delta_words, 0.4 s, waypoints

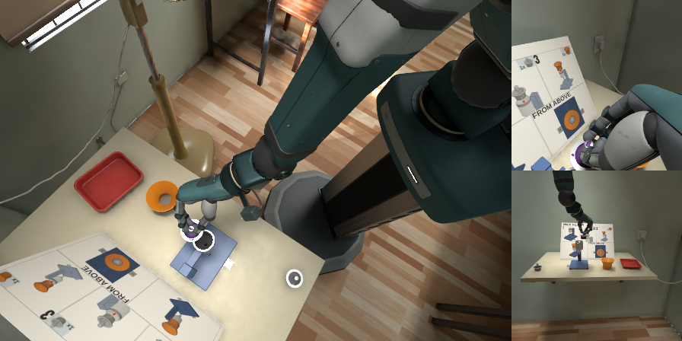R -72 556 107, -17 83 -54, -95 1 31, 5, tips 14 35 124, 21 57 126, 3 54 125. Base. Camera 787, 10 92 39, 99 -11 0

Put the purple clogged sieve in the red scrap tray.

R left 84 up 2 away 54 cw 8 tipright 1 close 5t503514496i499489496m501497499 B500500500
